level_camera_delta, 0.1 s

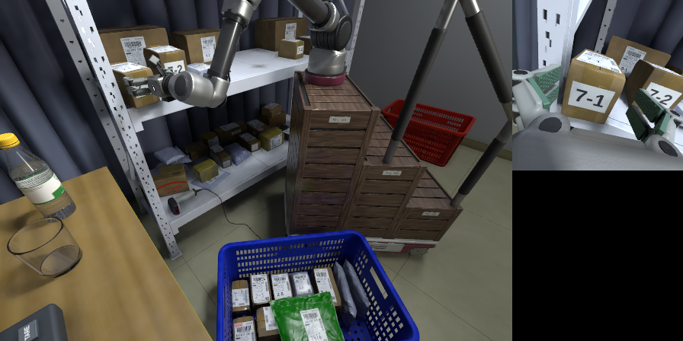R -367 224 785, -78 7 62, 62 -1 78, 112. Camera 1179, -1 61 79, 100 1 0

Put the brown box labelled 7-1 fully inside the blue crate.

R485502512501500502500
